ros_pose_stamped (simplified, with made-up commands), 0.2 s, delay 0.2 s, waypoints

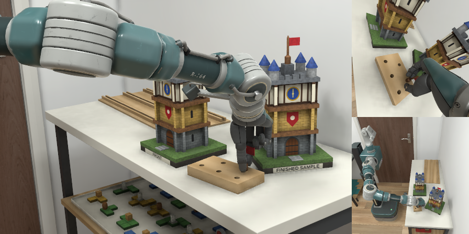R 549 -402 41, 0 0 -100, 74 67 0, 19, tips 15 30 124, 24 64 125, 7 64 125, -10 40 66, -21 39 59. Base. Camera -111 -1160 438, 53 80 -28, 83 -56 -4
pose: {position: {x: 0.5493, y: -0.4020, z: 0.0411}, orientation: {x: -0.403, y: -0.915, z: 0.002, w: 0.001}}
gripper: {position: 0.0186}
thumb: {thumb_x: 0.0152, thumb_y: 0.0302, thumb_z: 0.1243}
index: {index_x: 0.0238, index_y: 0.0638, index_z: 0.1251}
middle: {middle_x: 0.0067, middle_y: 0.0636, middle_z: 0.1249}
ring: {ring_x: -0.0096, ring_y: 0.0402, ring_z: 0.0661}
little: {little_x: -0.0212, little_y: 0.0391, little_z: 0.0594}
base: {forward: 0.0000, left: 0.0000, turn_left: 0.000}

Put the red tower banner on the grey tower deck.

pose: {position: {x: 0.5489, y: -0.4016, z: 0.0409}, orientation: {x: -0.407, y: -0.913, z: 0.000, w: 0.004}}
gripper: {position: 0.0068}
thumb: {thumb_x: 0.0153, thumb_y: 0.0365, thumb_z: 0.1243}
index: {index_x: 0.0238, index_y: 0.0575, index_z: 0.1251}
middle: {middle_x: 0.0067, middle_y: 0.0567, middle_z: 0.1250}
ring: {ring_x: -0.0097, ring_y: 0.0403, ring_z: 0.0653}
little: {little_x: -0.0207, little_y: 0.0390, little_z: 0.0588}
base: {forward: 0.0000, left: 0.0004, turn_left: 0.000}
